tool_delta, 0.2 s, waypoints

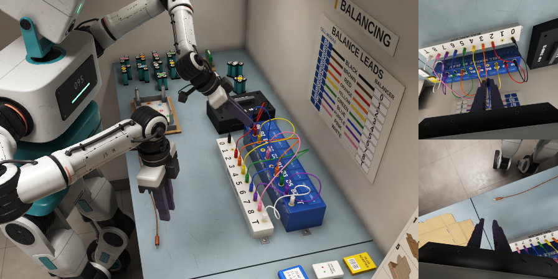R -100 789 705, 9 100 -2, 25 0 97, 24. L 116 770 1049, 65 75 9, -16 2 99, 11. Base. Camera 982, 0 63 78, 100 0 0

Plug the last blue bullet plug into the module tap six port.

R500500500 L492498528495493494490
